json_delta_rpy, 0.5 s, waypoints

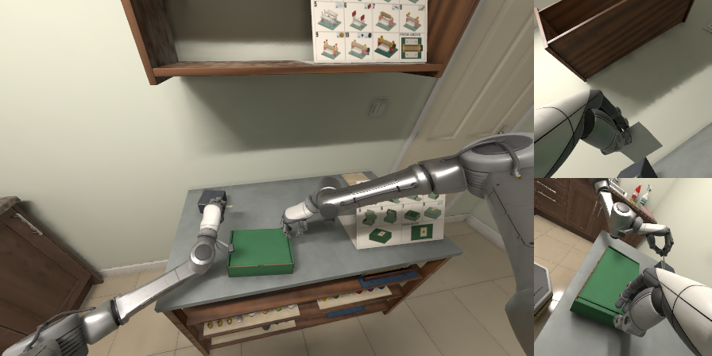R 569 -118 133, -2 -7 -100, 15 99 -7, 12, tips 16 36 134, 25 65 135, 7 64 136, -11 65 131. L 689 170 171, 86 -3 -50, -50 2 -87, 0, tips 17 -44 134, 24 -56 135, 7 -57 135, -11 -54 130. Base. Camera 144 -2 715, 81 -2 -59, -3 -100 0

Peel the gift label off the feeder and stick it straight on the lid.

{"right": {"position": {"x": -0.1, "y": -0.3, "z": 0.1}, "grip": 0.12, "thumb": {"thumb_x": 0.0, "thumb_y": -0.2, "thumb_z": 0.0}, "index": {"index_x": -0.5, "index_y": -0.5, "index_z": 0.1}, "middle": {"middle_x": 0.0, "middle_y": 0.2, "middle_z": 0.1}, "ring": {"ring_x": 0.0, "ring_y": -0.1, "ring_z": 0.0}}, "left": {"position": {"x": -79.4, "y": -96.3, "z": 0.2}, "rotation": {"roll": 0.1, "pitch": 0.0, "yaw": 2.4}, "thumb": {"thumb_x": -2.0, "thumb_y": -9.0, "thumb_z": -3.0}, "index": {"index_x": -1.3, "index_y": 6.5, "index_z": -2.6}, "middle": {"middle_x": -0.3, "middle_y": 3.5, "middle_z": -1.5}}, "base": {"forward": 0.0, "left": 0.1, "turn_left": 0.0}}
